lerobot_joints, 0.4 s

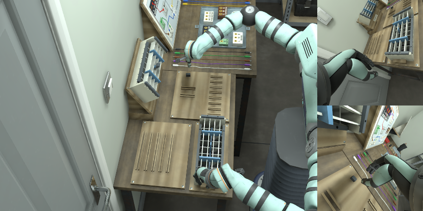R joints 97 63 -90 85 104 -115 158, 602 -348 104, 0 -3 -100, 25 -97 3, 24, tips 13 21 105, 17 57 106, 4 58 105. L joints 32 96 -10 111 125 -70 6, 480 348 187, 0 0 -100, -77 64 0, 14, tips 13 -26 104, 18 -53 106, 3 -53 106. Torso joints 182. Base. Camera 462 1104 1523, 13 -63 -76, -99 -14 -6
{"right_j1.pos": 96.5, "right_j2.pos": 63.0, "right_j3.pos": -90.1, "right_j4.pos": 85.5, "right_j5.pos": 104.2, "right_j6.pos": -115.4, "right_j7.pos": 158.3, "right_grip.pos": 30, "right_thumb_x.pos": 12.7, "right_thumb_y.pos": 20.8, "right_thumb_z.pos": 104.7, "right_index_x.pos": 17.4, "right_index_y.pos": 57.2, "right_index_z.pos": 105.5, "right_middle_x.pos": 3.9, "right_middle_y.pos": 57.9, "right_middle_z.pos": 105.1, "left_j1.pos": 31.6, "left_j2.pos": 95.5, "left_j3.pos": -10.3, "left_j4.pos": 110.7, "left_j5.pos": 125.3, "left_j6.pos": -69.5, "left_j7.pos": 6.4, "left_grip.pos": 18, "left_thumb_x.pos": 12.9, "left_thumb_y.pos": -26.0, "left_thumb_z.pos": 104.2, "left_index_x.pos": 17.7, "left_index_y.pos": -53.0, "left_index_z.pos": 105.5, "left_middle_x.pos": 3.1, "left_middle_y.pos": -52.5, "left_middle_z.pos": 105.5, "t1.pos": 182.1, "forward.pos": 0.0, "left.pos": 0.0, "turn_left.pos": 0.0}

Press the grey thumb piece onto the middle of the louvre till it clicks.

{"right_j1.pos": 90.1, "right_j2.pos": 58.3, "right_j3.pos": -91.6, "right_j4.pos": 79.0, "right_j5.pos": 98.6, "right_j6.pos": -109.7, "right_j7.pos": 161.2, "right_grip.pos": 30, "right_thumb_x.pos": 12.6, "right_thumb_y.pos": 21.0, "right_thumb_z.pos": 104.6, "right_index_x.pos": 17.4, "right_index_y.pos": 58.2, "right_index_z.pos": 105.5, "right_middle_x.pos": 3.9, "right_middle_y.pos": 58.0, "right_middle_z.pos": 105.0, "left_j1.pos": 31.3, "left_j2.pos": 95.7, "left_j3.pos": -10.2, "left_j4.pos": 110.8, "left_j5.pos": 125.4, "left_j6.pos": -69.4, "left_j7.pos": 6.3, "left_grip.pos": 18, "left_thumb_x.pos": 13.1, "left_thumb_y.pos": -26.1, "left_thumb_z.pos": 104.2, "left_index_x.pos": 18.0, "left_index_y.pos": -53.5, "left_index_z.pos": 105.1, "left_middle_x.pos": 3.1, "left_middle_y.pos": -52.5, "left_middle_z.pos": 105.5, "t1.pos": 182.1, "forward.pos": 0.0, "left.pos": 0.0, "turn_left.pos": 0.0}
